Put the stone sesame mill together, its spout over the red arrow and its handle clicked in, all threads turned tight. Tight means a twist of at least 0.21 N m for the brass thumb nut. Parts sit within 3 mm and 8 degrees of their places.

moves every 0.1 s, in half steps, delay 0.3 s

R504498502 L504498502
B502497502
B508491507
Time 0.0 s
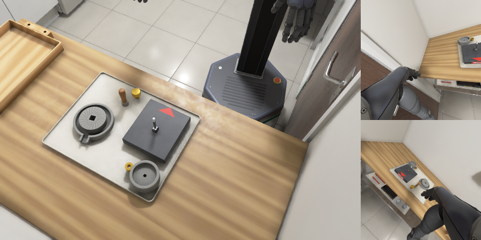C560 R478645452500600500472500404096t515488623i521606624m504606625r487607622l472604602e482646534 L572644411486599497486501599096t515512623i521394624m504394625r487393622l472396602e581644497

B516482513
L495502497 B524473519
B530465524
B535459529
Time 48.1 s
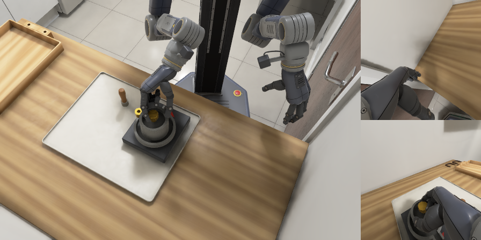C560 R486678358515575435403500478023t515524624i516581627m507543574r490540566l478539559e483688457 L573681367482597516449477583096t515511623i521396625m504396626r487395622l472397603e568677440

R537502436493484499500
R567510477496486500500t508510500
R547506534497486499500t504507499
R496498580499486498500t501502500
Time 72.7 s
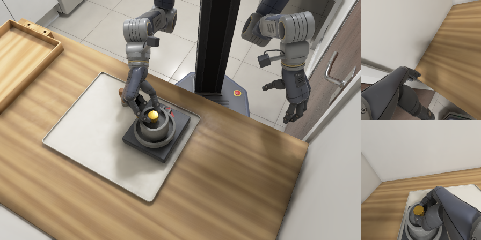C560 R482679357553568449431500428011t515529624i515565625m507545563r490542557l478540551e486689466 L573681368482597516449477583096t515511623i521396625m504396626r487395622l472397603e568677440

R501498502500510500500
R502500504500520500500
R503500503500528500500
R504500505500534500500
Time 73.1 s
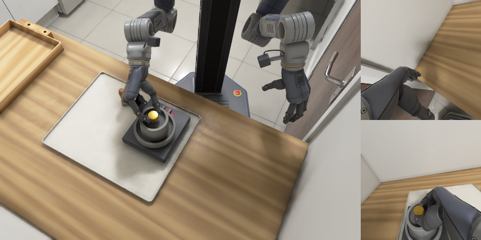C560 R482679357552568448429500429011t515529624i515565625m507545563r490543556l478541551e486689467 L573681368482597516449477583096t515511623i521396625m504396626r487395622l472397603e568677440

R504500505500536500500
R503500503500536500500
R503500503500532500500
R502500504500526500500
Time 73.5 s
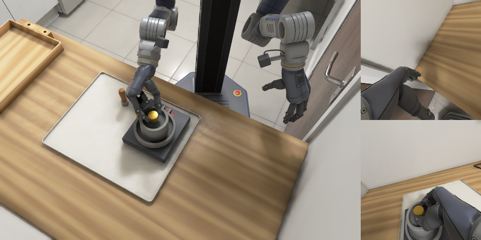C560 R482679357540568438416500446011t515529624i515565625m507545563r490543556l478541551e488689469 L573681368482597516449477583096t515511623i521396625m504396626r487395622l472397603e568677440

R499500503500516500500
Rt509539481i508458477l500501500
hold
hold
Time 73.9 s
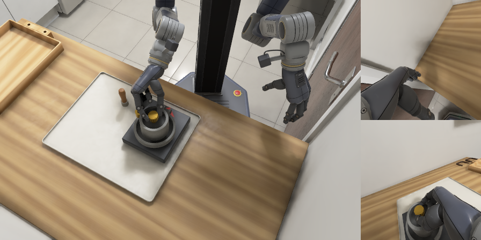C560 R483679357527568431406501465011t512530623i516567626m507545563r490543556l478541551e487689467 L573681368482597516449477583096t515511623i521396625m504396626r487395622l472397603e568677440

R499500503501514502500
R501500502501528502500
R501500502501534502500t510539481i508459478e484496463
R502500504501534502500
R499500503501522502500
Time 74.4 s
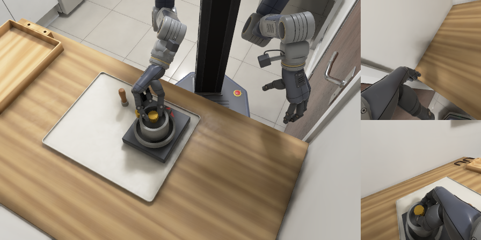C560 R483679357524568430405501469011t513530623i516567626m507545563r490543556l478542551e487689466 L573681368482597516449477583096t515511623i521396625m504396626r487395622l472397603e568677440

hold
R495500504498504501500
hold
hold
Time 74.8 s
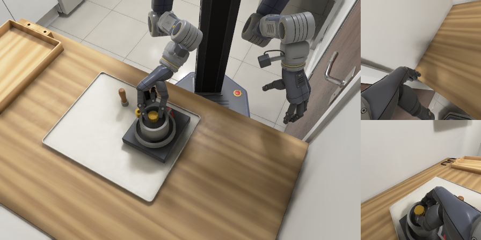C560 R483679357509568427401501488010t512531623i516567626m507545563r490543556l478542551e484688459 L573681368482597516449477583096t515511623i521396625m504396626r487395622l472397603e568677440

R499500503503520501500t512538481
R502500504503534501500
R499500503501528502500
R497500503
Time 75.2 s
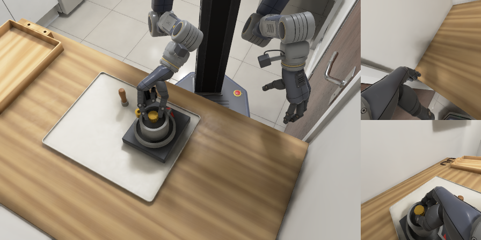C560 R483679357509567427401501489010t512531623i516567626m507545563r490543556l478542551e485688460 L573681368482597516449477583096t515511623i521396625m504396626r487395622l472397603e568677440

Rt513538482i508458478
hold
R498502501500504500500
R500502500500520500500t513539481
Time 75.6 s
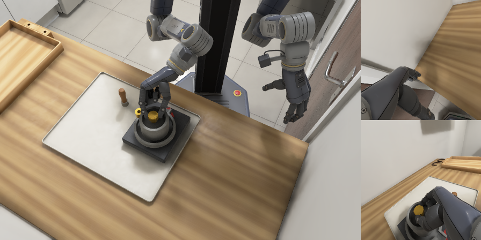C560 R483679357497568427400501505010t512531623i515567626m507545563r490543556l478542551e484687453 L573681368482597516449477583096t515511623i521396625m504396626r487395622l472397603e568677440

R500500500501532502500
R500500500501524502500
R497502499500512500500
Rt515538481
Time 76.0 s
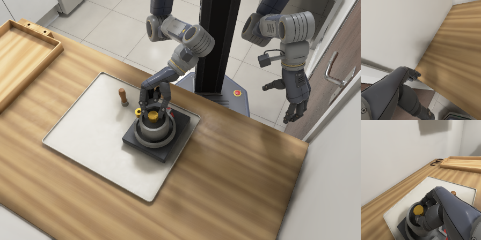C560 R483679357493568427401501510010t512531623i516567626m507545563r490543556l478542551e484686451 L573681368482597516449477583096t515511623i521396625m504396626r487395622l472397603e568677440

hold
Rt511530488i505467486
Rt504511497i501488497
Rt499500500i500501500
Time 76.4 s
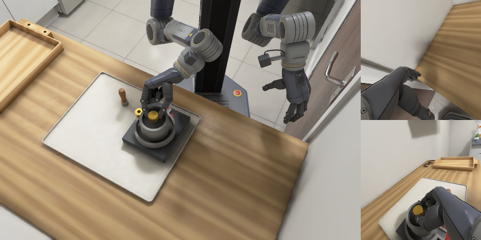C560 R483679358485568428402500521010t512531623i516566625m507545563r490543556l478542551e485685447 L573681368482597516449477583096t515511623i521396625m504396626r487395622l472397603e568677440

Rt500498500i500503500
Rt501498500i500504500
Rt501497500i500504500
Rt503488500i500510500m500499505r500500503l501498503
R501498502t504487500i500507500m500499506r500499504l501497505
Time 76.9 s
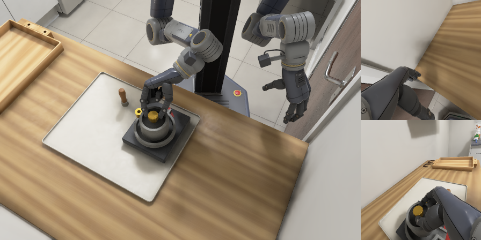C560 R483679357485568428402500521014t511528624i516568626m507545563r490543556l478542551e485685446 L573681368482597516449477583096t515511623i521396625m504396626r487395622l472397603e568677439

Rt503491501i499504500m500500506r500498507l501497505
Rt501498501m500500506r500499504l501499505
R502498504m499500505r500501503
R501488508t500502500m499499504r500500502l500501503
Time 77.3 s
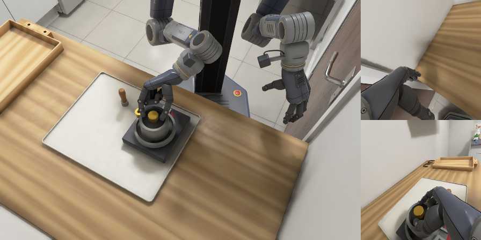C560 R483679357484568428402500521028t514518624i516577626m507544567r490542558l478540553e485685446 L573681368482597516449477583096t515511623i521396625m504396626r487395622l472397603e568677440

R504478514r500500502l500500502
R504466520m500500501
R505462522r500499501
R504464520r500499501
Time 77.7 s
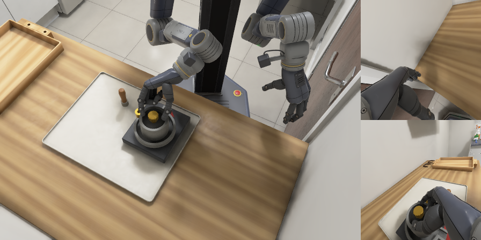C560 R483678357485568428402500521030t515516625i515577626m506544573r490542563l479539558e485685446 L573681368482597516449477583096t515511623i521396625m504396626r487395622l472397603e568677440

R505472515
R502484510r500500501
hold
hold
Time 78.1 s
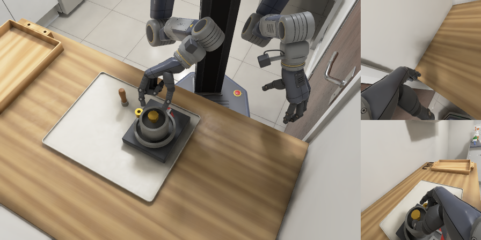C560 R484671361485568428402500521029t515516624i515577626m506543574r490541565l478539560e485684444 L573681368482597516449477583096t515511623i521396625m504396626r487395622l472397603e568677440

hold
Rt500499500i500502500m500500501
Rt500493501i501509501m500501512
Rt500483501i502518501m499513534
Rt500476499i506521499m499544547
Rt500479497i508518497m499557537
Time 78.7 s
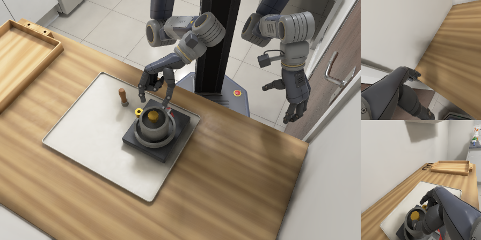C560 R484669362485568428402500521029t515516624i515578626m506543574r490541566l478539560e485684443 L573681368482597516449477583096t515511623i521396625m504396626r487395622l472397603e568677440

Ri506511497m501544516
Ri503506499m502525502
Rm501511500
hold
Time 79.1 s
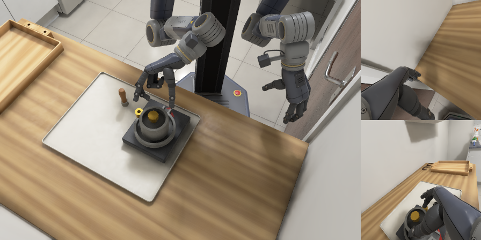C560 R484669362485568428402500521082t515494624i520600626m505580623r490541566l478539560e485684443 L573681368482597516449477583096t515511623i521396625m504396626r487395622l472397603e568677440

hold
hold
hold
hold
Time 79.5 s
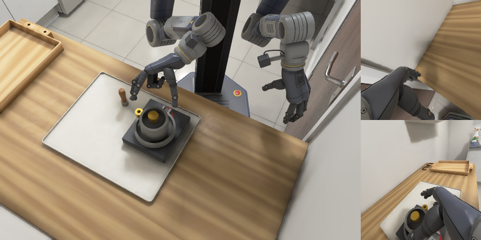C560 R484669362485568428402500521096t515488623i523606624m506606626r490541566l478539560e485684443 L573681368482597516449477583096t515511623i521396625m504396626r487395622l472397603e568677440

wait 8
R497498503504492500500t500510502i500493501m500496499
R493496505510482498500t500519502i500485501m500488500
R483494512518470496500i500486501
R471494519523458499500t500513500i501489500m500488500
R459492527529448502500t500511500i500489500m500489500
R451492532533442505500t500512500i500489500m500489500e471502519
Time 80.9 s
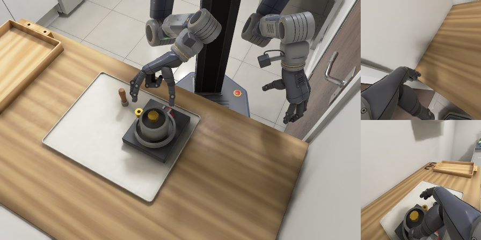C560 R483669363492572431401501512081t515501625i523594626m506599625r490541566l478539560e485684445 L573681368482597516449477583096t515511623i521396625m504396626r487395622l472397603e568677440

R447494534534438509500t500512500i500489500m500488500
R448496536534436513500i500489500m500488500
R450500535531436517500t500502500i500495500m500488500
R452504534529438520500t500502500i500495500m500495500
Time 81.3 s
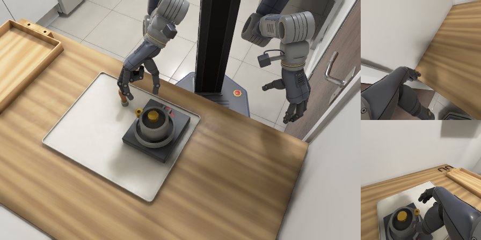C560 R474668369514586451404500472052t515516625i523581626m506585626r490541566l478539560e480685450 L573681368482597516449477583096t515511623i521396625m504396626r487395622l472397603e568677440

R456510534526440524500t500499500i500498500m500499500
R462514532522444525500t501507499i500494499m500497499r500500499l501500499
R470520526517450523500t500501500i500499500m500498500r500499500l501500500
R478526520514456522500t501506499i500497499m500496499r500500499l500500499
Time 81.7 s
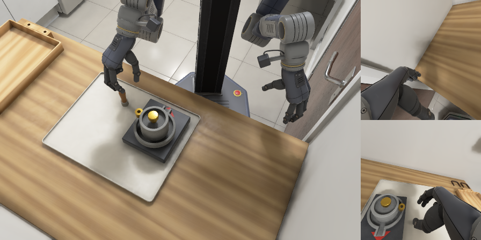C560 R463669378518596480427500432037t515521625i524572626m506573626r490541566l478539560e474684450 L573681368482597516449477583096t515511623i521396625m504396626r487395622l472397603e568677440

R487530515511464519500t500498500i500502500m501500500r500500501l500500501
R493532510506474515500
R499528507503486507500
R502520504
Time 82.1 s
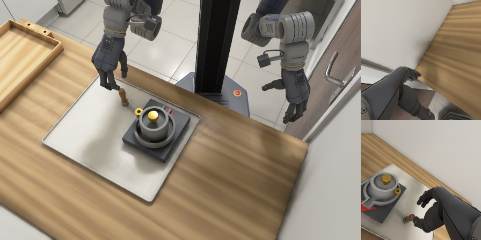C560 R456676384504600498458500409030t515525624i524569625m506570625r490540565l479539559e472685455 L573681368482597516449477583096t515511623i521396625m504396626r487395622l472397603e568677440

R503510501
hold
hold
hold
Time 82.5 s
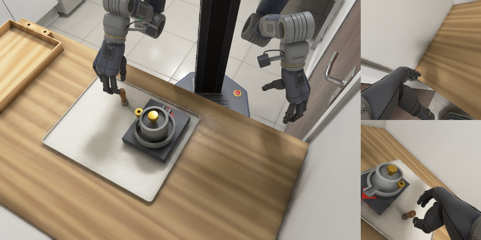C560 R455680384501600500464500407034t515523624i524571625m507571625r490540566l479539560e475686459 L573681368482597516449477583096t515511623i521396625m504396626r487395622l472397603e568677440

hold
R502500504501500502500
R502516504
R503532503
R502538504
R502532504
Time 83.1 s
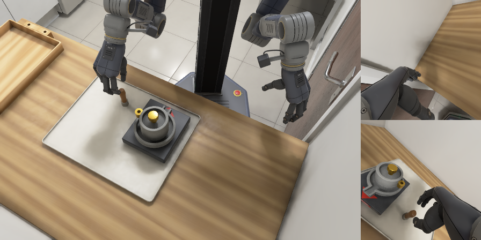C560 R455681384500600500464500407034t515522624i524571625m507571625r490540566l479539560e475686459 L573681368482597516449477583096t515511623i521396625m504396626r487395622l472397603e568677440

R501524502
R501516502
R501508502
hold
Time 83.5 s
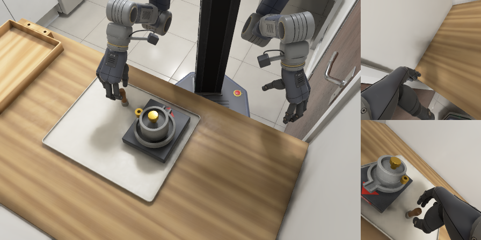C560 R456689384500600500464500407034t515522624i524571625m507571625r490540566l479539560e481688465 L573681368482597516449477583096t515511623i521396625m504396626r487395622l472397603e568677440

hold
Rt500503500i500497500m500496500
Rt500504500i500496500m500495500
Ri500496500
Rt500504500i500496500m500495500
Ri500496500m500495500
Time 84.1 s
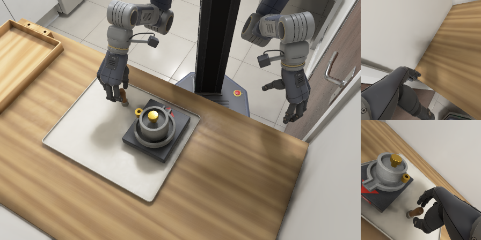C560 R455690384500600500464500407033t515523624i524571625m507571625r490540566l479539560e482688465 L573681368482597516449477583096t515511623i521396625m504396626r487395622l472397603e568677440

Rt500503500i500496500m500495500
Rt500503500i500496500m500495500
Rt500503500i500496500m500495500
Rt500499500i500496500m499500500
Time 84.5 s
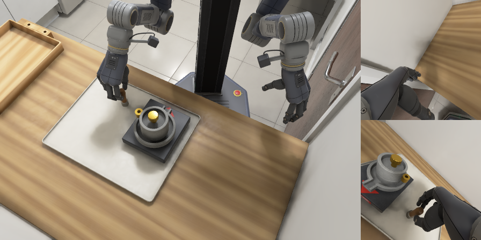C560 R455690384500600500464500407022t515528624i524565625m507564625r490540566l479539560e482688465 L573681368482597516449477583096t515511623i521396625m504396626r487395622l472397603e568677440

Ri500495500
Rt500505499i500499500m500497499l500500499
Rt501515496i499496498m500492497r500500497l500500498
R502496504t501516496i499496498l501500497
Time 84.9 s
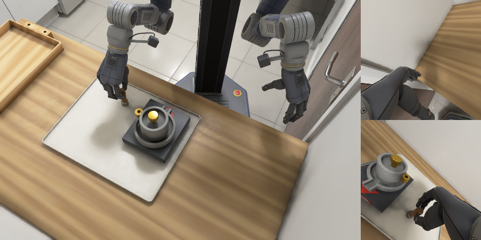C560 R455690384500600500464500407017t515528624i524561625m507560626r490540566l479539560e482688465 L573681368482597516449477583096t515511623i521396625m504396626r487395622l472397603e568677440

R502484504t501516496i499494498m499492497r500500497
R501468502t501516495i499493497m499491496r500500497l501501497
R504448498498498501500t501516495i499492497r500500497e458490468
R508430494r500500497l501500498e442482451
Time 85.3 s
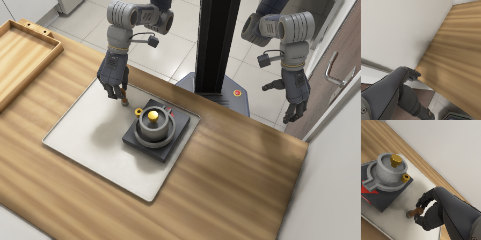C560 R456690384500600500464500407015t515530624i524560625m506560625r490540564l478539558e482688465 L573681368482597516449477583096t515511623i521396625m504396626r487395622l472397603e568677440

R516418482500498500500r500500497l500500498e434470428
R527414466e436456412
R537424451500496500500r500501497l500500498
R545438443
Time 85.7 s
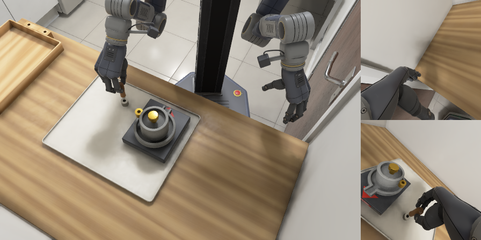C560 R456680384500600500465499406013t516531624i524560625m506559625r490540561l479540555e474686459 L573681368482597516449477583096t515511623i521396625m504396626r487395622l472397603e568677439

R548460444500496500500m500491496r500501498l500501498
R545478448500496500500
R534498459
R525512472500498500500r500501499l500501499
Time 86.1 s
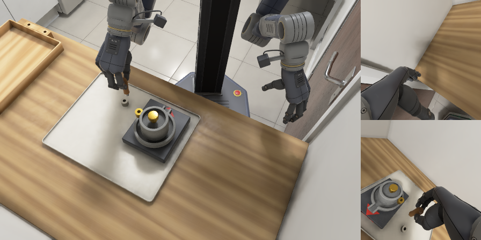C560 R463664374500600500467500406013t516531624i524560625m506559625r490541558l479540553e463677440 L573681368482597516449477583096t515511623i521396625m504396626r487395622l472397603e568677440

R513518485
R505518496
R501510502497500499500i498493498r499501499
R502502504
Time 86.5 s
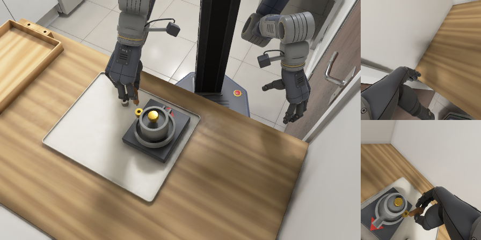C560 R471663364500600501469501405013t516531624i524560625m506559625r490541557l478541551e464673433 L573681368482597516449477583096t515511623i521396625m504396626r487395622l472397603e568677440

hold
hold
R501504502
R501510502499500503500
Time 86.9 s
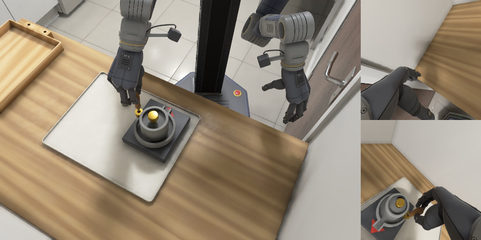C560 R471665363500600500469500405013t516531624i524560625m506559625r490542556l478541551e465674434 L573681368482597516449477583096t515511623i521396625m504396626r487395622l472397603e568677440

R501510502
R503508501
hold
hold
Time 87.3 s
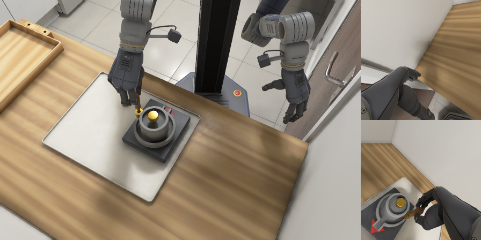C560 R471667363499600500469499405014t516531624i524560625m506559625r490543556l478541551e465675436 L573681368482597516449477583096t515511623i521396625m504396626r487395622l472397603e568677440

hold
R502500504
R502502504498500501500
R502506504
R502508504
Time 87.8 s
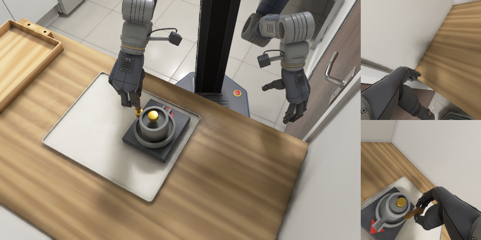C560 R471668363499600499469499405014t516531624i524560625m506559625r490543556l478541551e466676436 L573681368482597516449477583096t515511623i521396625m504396626r487395622l472397603e568677440

R501510502
R501510502
R501506502
hold
